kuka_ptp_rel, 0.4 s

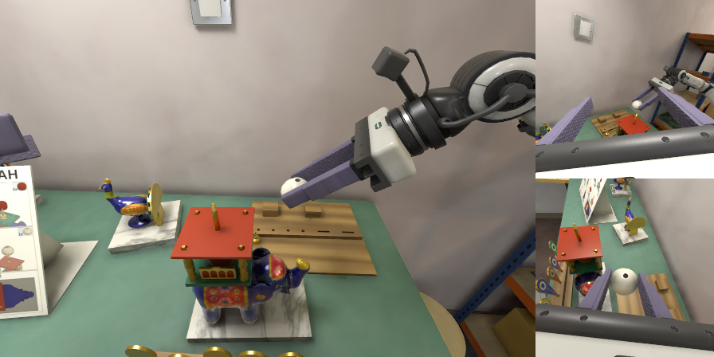R joints 123 73 -103 126 -68 51 -4, 438 -143 238, 40 62 -67, 84 -54 0, 51. L joints 36 34 21 139 -84 81 26, 379 143 380, 51 -86 -7, -78 -49 38, 128. Torso joints 216. Base. Camera 156 -22 463, 80 -21 -56, -25 -97 0

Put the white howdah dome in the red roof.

R: PTP_REL {A1 7.42, A2 -9.65, A3 5.46, A4 -5.48, A5 8.41, A6 5.36, A7 4.76}
R: GRIP(41.4)
L: PTP_REL {A1 0.04, A2 0.03, A3 0.02, A4 0.01, A5 0.03, A6 0.00, A7 0.05}
